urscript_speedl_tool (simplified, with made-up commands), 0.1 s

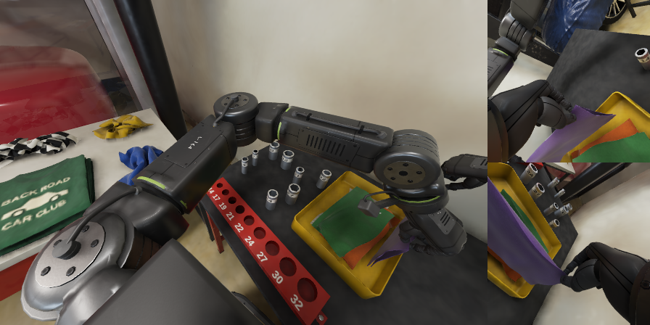R 503 328 259, 27 94 21, -61 0 79, 0, tips 13 33 104, 14 46 105, 6 38 54, -8 35 49, -19 35 44. L 325 336 122, 21 96 16, -61 1 79, 0, tips 11 -34 104, 14 -45 105, 6 -38 55, -8 -35 48, -18 -34 44. Base. Head 36 44. Camera 522, 0 69 72, 100 0 0

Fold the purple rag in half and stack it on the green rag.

right: speedl(in_tool([0.014, 0.029, 0.033, 0.00, 0.00, 0.00]), a=5)
right: rq_move(255)
right: set_thumb([0.000, 0.000, 0.000])
right: set_index([0.000, 0.000, 0.000])
right: set_middle([0.000, 0.000, 0.000])
right: set_ring([0.000, 0.000, 0.000])
right: set_little([0.000, 0.000, 0.000])
left: speedl(in_tool([0.013, 0.026, 0.046, 0.00, 0.00, 0.00]), a=5)
left: rq_move(255)
left: set_thumb([0.000, 0.000, 0.000])
left: set_index([0.000, 0.000, 0.000])
left: set_middle([0.000, 0.000, 0.000])
left: set_ring([0.000, 0.000, 0.000])
left: set_little([0.000, 0.000, 0.000])
set_base([0.000, 0.000, 0.00])
set_head([0.00, 0.00])
